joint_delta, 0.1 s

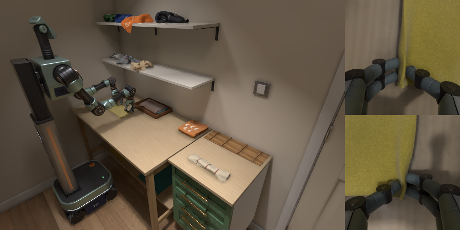R joints 21 -8 84 8 -105 5, 523 -124 23, -1 26 -96, 100 0 -1, 6, tips 0 -11 143, 12 13 145, -12 12 145. L joints 24 -9 78 11 -101 6, 544 98 22, 0 -32 -95, -100 0 0, 9, tips 0 13 143, 12 -12 145, -12 -14 145. Torso joints 712. Base. Camera -260 -1520 816, 60 64 -48, 72 -70 -3

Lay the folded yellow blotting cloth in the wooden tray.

R497500503500502499494t500503499i500497499m500496499 L497499505498502498491t500498499i500503500m500504499 B500500500
